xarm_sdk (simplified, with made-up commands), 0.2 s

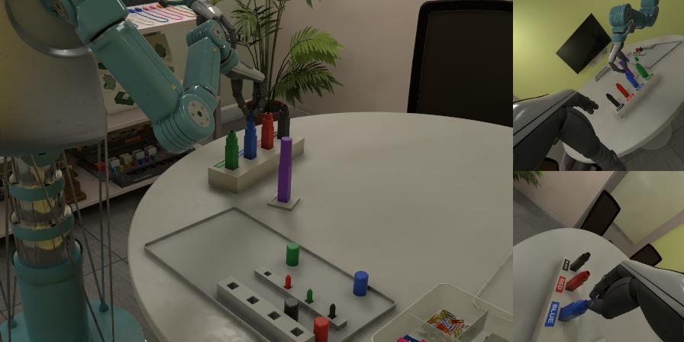R 469 -216 170, 4 -7 -100, 98 -20 5, 1, tips 16 38 124, 21 55 126, 4 54 125. L 592 103 234, 4 -26 -97, -17 95 -26, 96, tips 15 12 123, 21 -106 124, 4 -106 125. Base. Camera -444 -1375 747, 56 69 -45, 78 -62 2
right.set_servo_cartesian([468.7, -215.8, 169.8, 176.9, 3.5, 78.3])
right.set_gripper_position(7)
right.move_thumb(15.8, 38.4, 123.9)
right.move_index(21.1, 54.7, 125.7)
right.move_middle(4.4, 53.9, 124.6)
left.set_servo_cartesian([591.7, 102.9, 233.9, -164.9, -0.2, -170.2])
left.set_gripper_position(850)
left.move_thumb(15.2, 12.0, 123.1)
left.move_index(21.2, -105.7, 124.2)
left.move_middle(4.1, -106.2, 125.3)
base.move(0.0, 0.0, 0.0)

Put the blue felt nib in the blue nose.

right.set_servo_cartesian([468.5, -215.7, 165.1, 177.0, 3.5, 78.3])
right.set_gripper_position(0)
right.move_thumb(17.5, 44.8, 121.9)
right.move_index(20.6, 48.3, 123.4)
right.move_middle(4.7, 51.5, 123.5)
left.set_servo_cartesian([591.7, 102.8, 233.9, -164.9, -0.2, -170.2])
base.move(0.2, 0.1, 0.0)
